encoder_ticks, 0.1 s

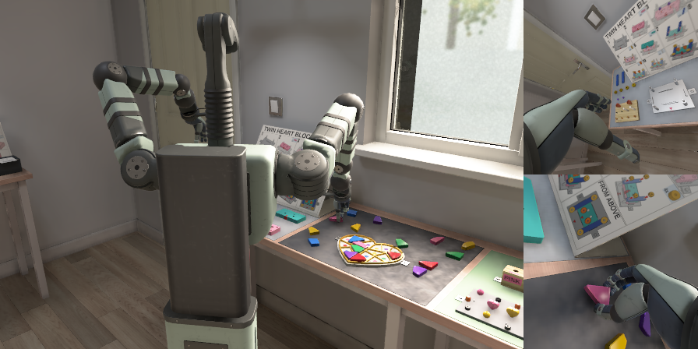R joints 123 20 0 102 4 17 -12, 549 -310 23, -1 0 -100, 99 -15 -1, 25, tips 12 19 104, 21 59 105, 5 55 104, -8 34 53. L joints 155 31 39 108 50 -13 -20, 525 203 307, 0 0 -100, -100 0 0, 81, tips 13 10 103, 18 -89 104, 3 -89 105, -11 -90 102. Torso joints 691. Base. Camera -914 -262 661, 94 16 -31, 16 -99 -2
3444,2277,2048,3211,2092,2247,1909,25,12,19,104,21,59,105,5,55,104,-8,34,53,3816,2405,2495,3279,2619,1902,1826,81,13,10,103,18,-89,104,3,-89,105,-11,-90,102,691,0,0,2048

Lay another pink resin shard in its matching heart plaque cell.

3498,2300,2034,3258,2087,2245,1873,10,13,27,103,20,54,105,5,53,104,-8,34,52,3817,2405,2496,3281,2619,1903,1827,81,13,10,103,18,-89,104,3,-89,105,-11,-90,102,691,0,0,2048
